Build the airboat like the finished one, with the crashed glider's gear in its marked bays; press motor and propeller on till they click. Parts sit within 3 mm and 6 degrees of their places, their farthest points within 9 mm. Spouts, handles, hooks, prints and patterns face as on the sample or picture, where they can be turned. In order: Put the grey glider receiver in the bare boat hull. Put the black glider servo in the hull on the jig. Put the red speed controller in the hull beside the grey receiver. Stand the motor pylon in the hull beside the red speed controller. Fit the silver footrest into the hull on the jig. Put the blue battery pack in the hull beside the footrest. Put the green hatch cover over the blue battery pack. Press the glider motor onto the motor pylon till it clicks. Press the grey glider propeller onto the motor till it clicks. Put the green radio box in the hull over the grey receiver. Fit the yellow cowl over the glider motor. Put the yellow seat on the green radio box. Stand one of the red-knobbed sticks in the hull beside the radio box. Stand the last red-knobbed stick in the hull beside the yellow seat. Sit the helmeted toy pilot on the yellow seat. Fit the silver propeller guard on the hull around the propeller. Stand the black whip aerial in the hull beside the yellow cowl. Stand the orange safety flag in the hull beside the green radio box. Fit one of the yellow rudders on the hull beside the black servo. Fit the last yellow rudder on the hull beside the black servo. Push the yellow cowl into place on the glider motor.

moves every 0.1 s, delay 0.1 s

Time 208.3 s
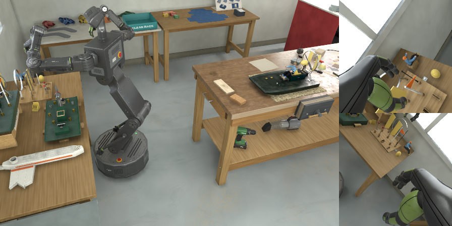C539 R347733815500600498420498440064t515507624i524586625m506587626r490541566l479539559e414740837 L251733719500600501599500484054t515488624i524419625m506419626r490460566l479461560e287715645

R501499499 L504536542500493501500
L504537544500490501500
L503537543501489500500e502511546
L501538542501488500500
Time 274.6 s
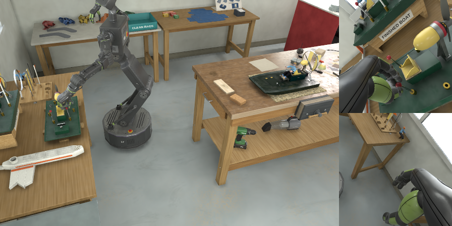C539 R329733897500600498434498425064t515507624i524586625m506587626r490541566l479539559e390739934 L337768602498600502595501532007t515465624i524443625m506443625r490460564l479461558e397715671

L499494502t501492498i499504499m500503499r500500497
L498492502t501491498i499505499m500504499l501499498
L498492502t500493498i499503499m500504498r500500497l501499498
Lt500497499l500499498
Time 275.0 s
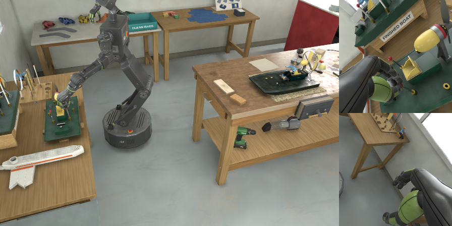C539 R329733897500600498434498425064t515507624i524586625m506587626r490541566l479539559e390739934 L337765602498600502595501531000t516458623i523447625m506445625r490460561l479461555e397715671

L500497501t499506502i501496501m500497501r500500505l500500504
hold
Ll500501504
Ll500500502
